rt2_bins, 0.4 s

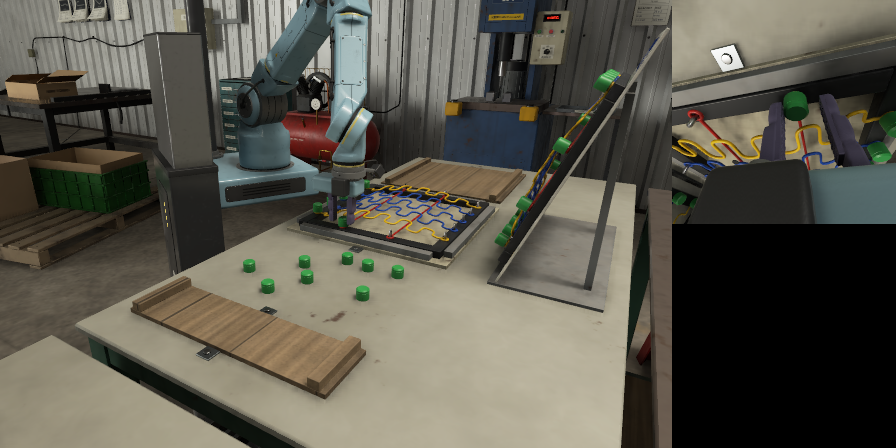R 79 -465 40, 0 0 -100, -51 86 0, 32. Base. Camera -365 -1263 375, 43 83 -36, 89 -46 0

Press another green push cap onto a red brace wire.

0 121 124 143 128 128 128 142 128 128 128
